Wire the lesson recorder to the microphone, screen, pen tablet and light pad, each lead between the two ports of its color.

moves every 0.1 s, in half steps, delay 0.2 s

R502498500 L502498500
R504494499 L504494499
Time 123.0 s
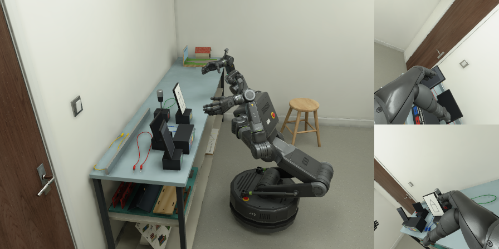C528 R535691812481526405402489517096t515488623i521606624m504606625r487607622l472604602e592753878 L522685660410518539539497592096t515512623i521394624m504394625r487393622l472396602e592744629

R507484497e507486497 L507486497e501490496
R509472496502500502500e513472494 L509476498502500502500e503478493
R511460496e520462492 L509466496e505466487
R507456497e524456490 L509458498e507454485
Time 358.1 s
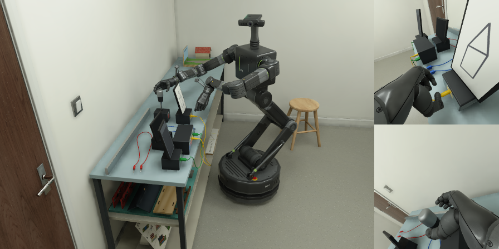C528 R445712782480526406402500521069t515505624i521589625m504590625r488590622l473588610e518715888 L505744761460591510526501597008t517470606i518435608m506456574r490460566l478461560e569688714

hold
hold
R502496498
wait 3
R500508490
R498520479502498500500
R497530471
R498532469
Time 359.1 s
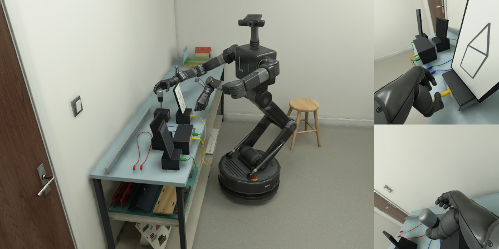C528 R445713780480526406402500521069t515505624i521589625m504590625r488590622l473588610e518716886 L505744761460591510526501597008t517470606i518435608m506456574r490460566l478461560e569688714

R497532471
R497528473
R498520479
R501514486
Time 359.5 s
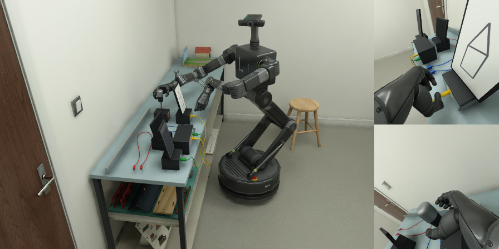C528 R444720774481527406402500520069t515505624i521589625m504590625r488590622l473588610e519719880 L504744761460591510526500597008t517470606i518435608m506456574r490460566l478461560e569688714

R501506494
hold
hold
hold
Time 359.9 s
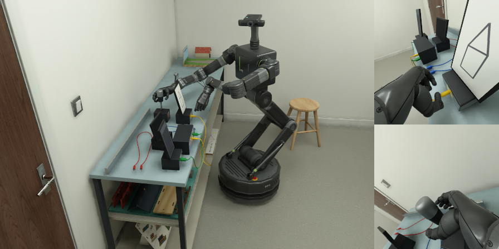C528 R443723772481527406402500520069t515505624i521589625m504590625r488590622l473588610e519721877 L505744761460591510526500597008t517470606i518435608m506456574r490460566l478461560e569688714

Rt500505500i500495500m500495500r500495500l500498500
Rl500498500
Ri500495500m500495500r500495500l499499499
Rt500504500i500495500m500495500r500495500l499502499
Rt500504500i500495500m500495500r500495500l499503498
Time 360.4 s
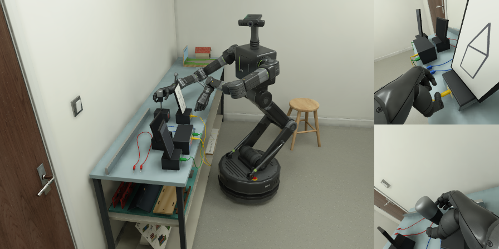C528 R443723772480527406402500520061t515509624i521585625m504585625r488586622l474583611e519721877 L504744761460591510526500597008t517470606i518435608m506456574r490460566l478461560e569688714

Rt500504500i500495500m500495500r500495500l499505498
Rt500504500i500495500m500495500r500495500l499508498
Rt500504500i500495500m500495500r500495500l499508498
Rt500504500i500495500m500495500r500495500
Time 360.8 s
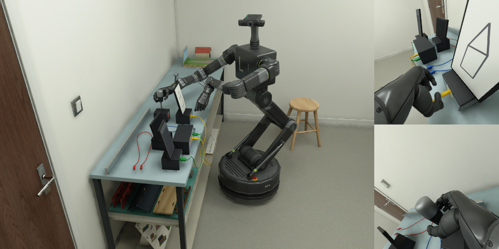C528 R443723772480527406402500520049t515514624i521578625m504579625r488579622l473584611e519721877 L504744761460591510526500597008t517470606i518435608m506456574r490460566l478461560e569688714

Rt500504500i500495500m500495500r500495500
Rt500504500i500495500m500495500r500495500
Rt500504500i500495500m500495500r500495500
Rt500504500i500495500m500495500r500495500
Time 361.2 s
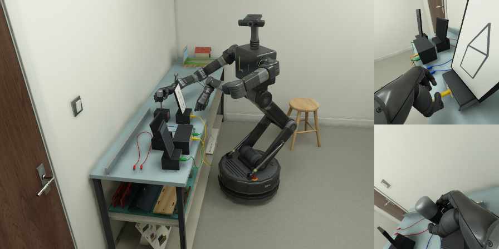C528 R443723772480527406402500520040t515518624i521572625m504573625r488573622l472590609e519721877 L504744761460591510526500597008t517470606i518435608m506456574r490460566l478461560e569688714

Rt500504500i500499500m500495500r500495500
Rt499500500i500498500m500499500r500494500
Rt501518496i500489497m500496498
Rt503535488i499480494m500491496l500499500
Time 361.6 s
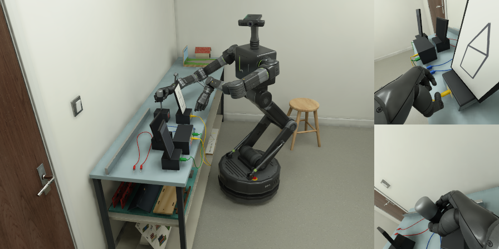C528 R443723772480527406402500520034t515521625i521570626m504569626r488567622l472590609e519721877 L504744761460591510526500597008t517470606i518435608m506456574r490460566l478461560e569688714

Rt505546479i499474490m500486495r500493498l500498501
Ri499474490m501486495l500498501
Rt506544479i500472489m501484494r501493498l500498501
Rl500499500
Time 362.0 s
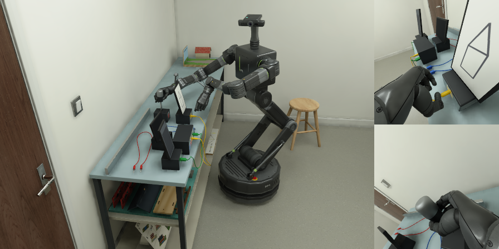C528 R443723772481527406402500520029t515524624i520569625m504569625r487562621l472589609e519721877 L505744761460591510526500597008t517470606i517435608m506456574r490460566l478461560e569688714

Ri499471489r500497499
Rr500501500
R502492502r500502501l500499500
R502488502t504544479i495472489r500499500
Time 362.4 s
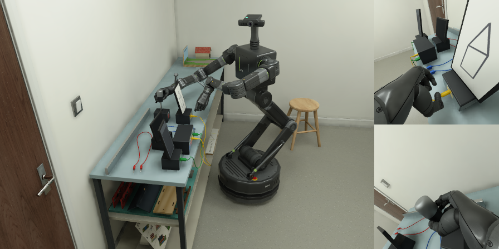C528 R443724772481527406402500520029t517524624i525569626m505569625r488558620l472587610e519721877 L504744761460591510526500597008t517470606i518435608m506456574r490460566l478461560e569688714

R504484503
R504478503
R505472505r500501500l500499500e492486509
R508464510e491484515
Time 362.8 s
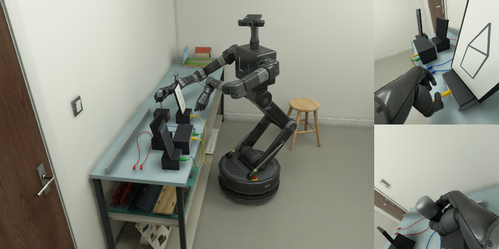C528 R443723772481527406402500520029t515525624i521569625m504569625r488559621l472586610e519721878 L504744761460591510526500597008t517470606i518435608m506456574r490460566l478461560e569688714

R513458515e494484521
R519458528t509543479r501495498e498486530
R519464536e503488539
R517476548e507488548
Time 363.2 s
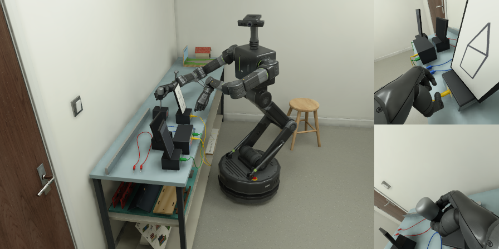C528 R444719774480527406402500520029t511525624i521569625m504570626r487561621l472585610e518719881 L504744761460591510526500597008t517470606i518435608m506456574r490460566l478461560e569688714

R514484556e509486551
R509486561t509544479r501498499e512484555
R509488561e512482553
R509492559e514482552
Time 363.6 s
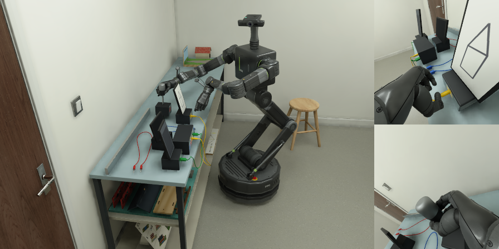C528 R447715786480527406402500520029t514525624i521569625m504570625r487559621l472585610e520716893 L504744761460591510526500597008t517470606i518435608m506456574r490460566l478461560e569688714

R509494557r501496499e515482550
R508494553e516484546
R509500549e517488540
R513504539r500499500e518494534
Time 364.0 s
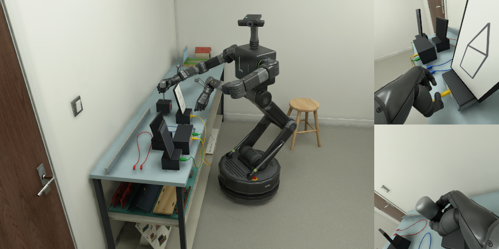C528 R448716798480527406402500520029t514525624i521569625m504569625r487559621l472585610e524713903 L504744761460591510526500597008t517470606i518435608m506456574r490460566l478461560e569688714

R514510533e517498528
R514512523e515502517
R511510516e512504511
R511510508t510544479r501500500e509506506
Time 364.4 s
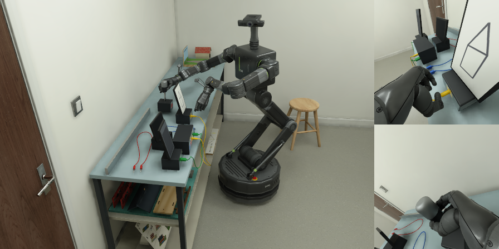C528 R449719805480527406402500520029t514525624i521569625m504570625r487559621l472585610e527713909 L504744761460591510526500597008t517470606i518435608m506456574r490460566l478461560e569688714

R507510503e506508501
R504504501e502506498
R504496501e500502498
R504494501e500498500
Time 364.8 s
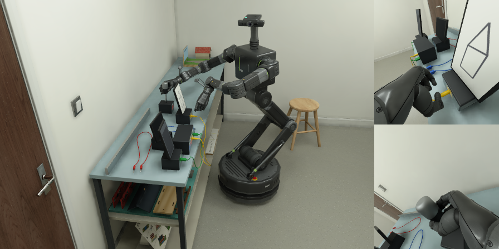C528 R450722806481527406402500520029t515525624i521569625m504570625r487560621l472585610e529714910 L504744761460591510526500597008t517470606i518435608m506456574r490460566l478461560e569688714

Re498498500
hold
Rr500499499
hold
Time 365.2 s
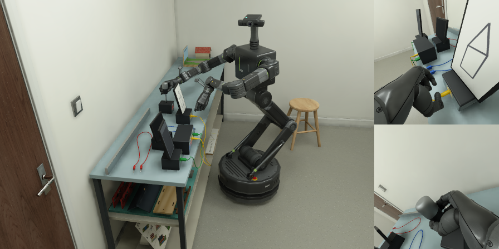C528 R450723806481526406402500520029t515525624i521569626m504569625r488560621l472585610e529715910 L504744761460591510526500597008t517470606i518435608m506456574r490460566l478461560e569688714

hold
R506496501r501497499
R506498501
R506500501
R504500501
R504502501
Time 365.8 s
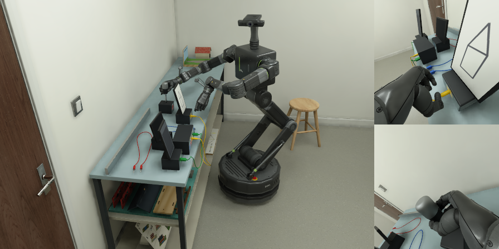C528 R450723806480526406402499520029t516525624i521569626m504569625r488559621l472585610e529715910 L504744761460591510526500597008t517470606i518435608m506456574r490460566l478461560e569688714

hold
Rm500483494r500499500
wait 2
R506504499
R506506499r500501500
hold
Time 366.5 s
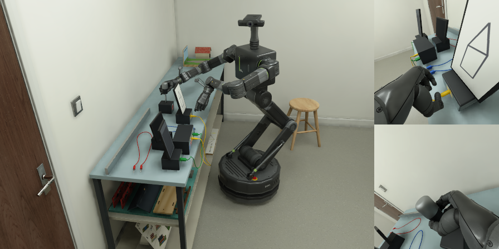C528 R450723806480526405402499520029t516525624i521569626m504569625r488559621l472585610e530715910 L504744761460591510526500597008t517470606i518435608m506456574r490460566l478461560e569688714

hold
R504492501500500500500t507543479r501498499
hold
hold
hold
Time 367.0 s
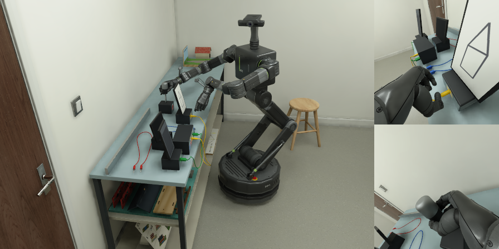C528 R450723806480526405402499520029t516525624i521569626m503569625r488559621l472585610e530716909 L504744761460591510526500597008t517470606i517435608m506456574r490460566l478461560e569688714

R504492501
hold
R504492501
hold
R504496499t505532488i499479493m501488496
Rt501510498i499494499m500496499r500499500
Rt500499500i500501500m500501500r500501500l500501500
Rt500499500i500501500m500501500r500502500l500502500
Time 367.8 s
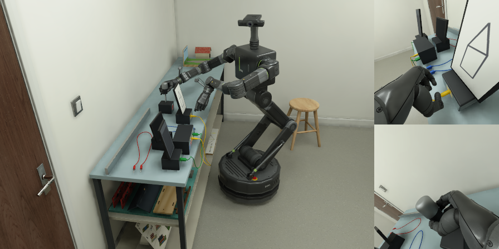C528 R450723806480526405402499520029t516525624i521569626m504569625r488559621l472585610e530716909 L504744761460591510526500597008t517470606i518435608m506456574r490460566l478461560e569688714

Rt501499500i501501500m500501500r500503500l500502500
Rt501498500i500501500m500501500r500503500l500502500
Rt500493499i500504499m500505499r500509500l500505499
Rt499489500i500509499m500510499r500518500l500510496
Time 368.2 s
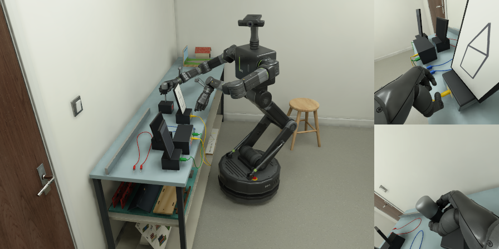C528 R450723806480526405402499520035t516523624i521573626m503573626r487561621l472587610e529716909 L504744761460591510526500597008t517470606i518435608m506456574r490460566l478461560e569688714

Rt499486500i500515498m501517498r501526500
Rt500487500i500517499m501516499r501526500l499512495
R502502500502500500500i500508500m501507500r501517499l500510495
Rt500496500i500500501m500500501r500504500l500507496
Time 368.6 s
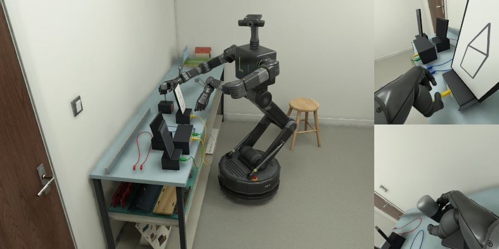C528 R450722806480525405402499520056t515513624i521583625m503584625r487578621l472593608e529716909 L505744761460591510526501597008t517470606i517435608m506456574r490460566l478461560e569688714

Rr500498501l500502499
hold
Ri500499500m500499500l499500500
Rl500498501
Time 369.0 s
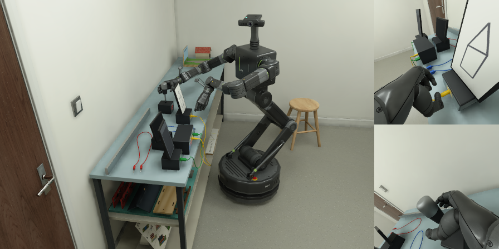C528 R450722806480526405402499520071t515504624i521590626m504590625r488591622l472600605e529716909 L504744761460591510526500597008t517470606i518435608m506456574r490460566l478461560e569688714

Rl500497501
Rl501497502
Rl500497502
Rl501496502
R506498503l500496502
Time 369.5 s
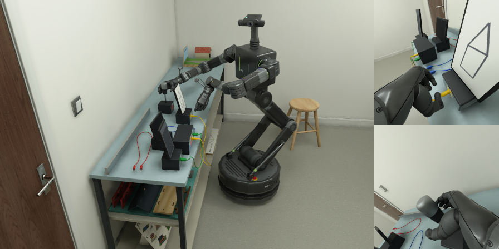C528 R450723806480526405402499520070t515504624i521589626m504589625r488590622l472597606e529716909 L504744761460591510526500597008t517470606i518435608m506456574r490460566l478461560e569688714

R508498510500500498500l500497501
R509486518l500498501
R509466526
R510452533500500500500
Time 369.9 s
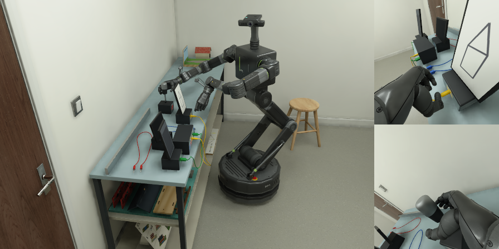C528 R450723807481526405402500520070t515504624i521589625m504589625r488590622l472593608e530715910 L504744761460591510526500597008t517470606i518435608m506456574r490460566l478461560e569688714

R511446537
R509458526
R506478511
hold
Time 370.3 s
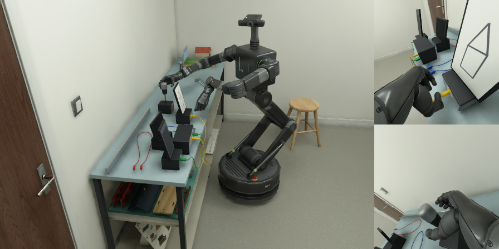C528 R452713815480526406402500520070t515504624i521589625m504589625r488590622l472592608e531706918 L505744761460591510526501597008t517470606i518435608m506456574r490460566l478461560e569688714

hold
R502496498
hold
Rt500498500i499503500m500493498r500498500
Rt500493500i497509500m500474489r500482495l501490502
Rt500487500i495513499m501461471r501457476l504464497
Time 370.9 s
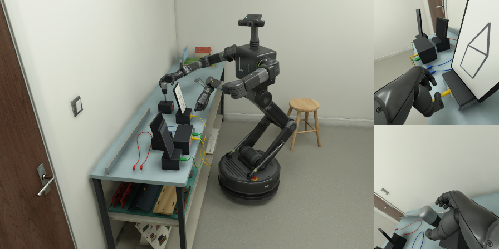C528 R452713815481526406402500520070t515504624i521589625m504589625r488590622l472592608e531706919 L504744761460591510526500597008t517470606i518435608m506456574r490460566l478461560e569688714

Rt500486499i495512498m502464459r502456457l507448475
Rm502481465r502472456l505461455
Ri499503499r501492469l502484458
Rm500498493l500500479
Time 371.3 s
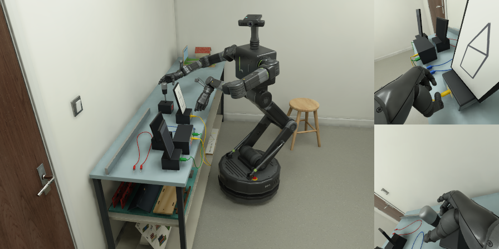C528 R452713815481526406402500520069t515492624i516603625m505550597r489548598l477554604e531706919 L504744761460591510526500597008t517470606i518435608m506456574r490460566l478461560e569688714

Rm500500495r500500495l500501492
Rr500500498l500501497
Rl500501497 Lt500502503i499498504
Lt501511512i498487513
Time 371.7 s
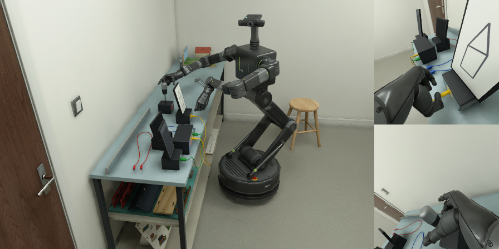C528 R452713815481526406402500520071t515488623i515605624m506543577r490540567l479539563e531706919 L504744761460591510526500597008t517470606i518435608m506456574r490460566l478461560e569688714

Lt501525518i497471517
Lt501535514i498468511
Lt498531505i500475502
Lt497518499i501488498
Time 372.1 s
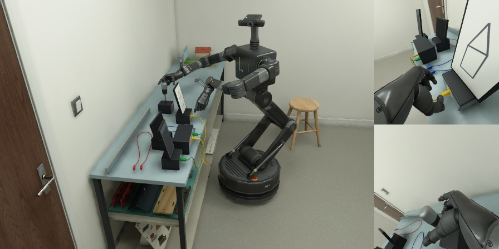C528 R452713815481526406402500520071t515488623i515605624m506544574r490540566l478539560e531706919 L504744761460591510526500597037t518487622i514413625m506456574r490460566l478461560e569688714

Lt497507498
hold
hold
hold
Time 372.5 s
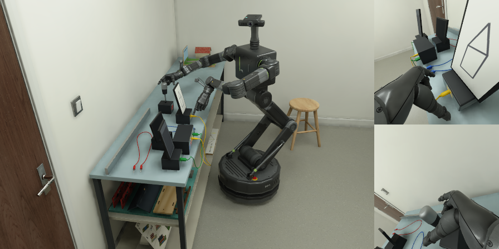C528 R452713815481526406402500520071t515488623i515605624m506544574r490540566l478539560e531706919 L504744761460591510526500597071t515512623i515395624m506456574r490460566l478461560e569688714

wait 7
R498492512502496502500t500505502i500489502
R491482523501490506500t500511501i500483499
R488454518500486508500t500511501i500484496
R489430502501488506500t500511500i500488489
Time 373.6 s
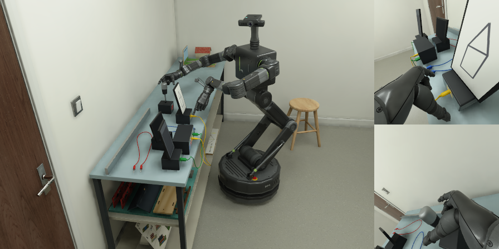C528 R452712816482527405402499518066t515490624i515599625m506544574r490540566l478539560e531705919 L504744761460591510526500597071t515512623i515395624m506456574r490460566l478461560e569688714

R497426495500500500500t500509495i501489484
R509446494499510494500t500511489i501489488e494480501
R516478489499514494500t501512483i501490493e498504498
R518502483499510496500t501510487i501490499e498522489
